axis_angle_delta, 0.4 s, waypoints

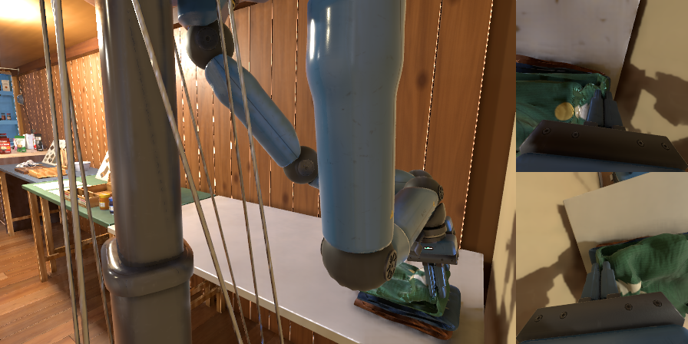R 465 -153 110, 13 -18 -97, -35 91 -22, 7. L 593 -97 109, 12 -32 -94, 34 -88 34, 6. Base. Camera -183 -459 482, 50 85 -17, 86 -50 0

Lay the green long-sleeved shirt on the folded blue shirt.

right position: 0.4 -1.0 -0.8; rotation: -0.94 -0.34 -0.02 1.6; gripper: 0.4
left position: 0.4 -1.0 -0.6; rotation: -0.94 -0.34 -0.06 1.3; gripper: 0.4
base: 0.0 0.0 0.0
